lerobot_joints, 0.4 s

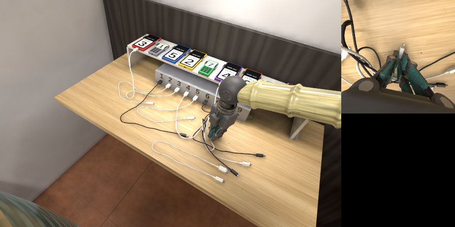R joints 108 60 54 119 88 68 -76, 629 -307 825, 1 0 -100, -74 -67 0, 8. Torso joints 615. Camera 145 -172 1427, 68 7 -73, 17 -98 6
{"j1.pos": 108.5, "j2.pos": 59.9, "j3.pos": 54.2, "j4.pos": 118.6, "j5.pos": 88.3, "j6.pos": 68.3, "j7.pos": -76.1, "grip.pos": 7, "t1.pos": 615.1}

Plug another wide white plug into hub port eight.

{"j1.pos": 108.2, "j2.pos": 59.9, "j3.pos": 54.1, "j4.pos": 118.4, "j5.pos": 88.6, "j6.pos": 68.1, "j7.pos": -76.4, "grip.pos": 0, "t1.pos": 614.5}
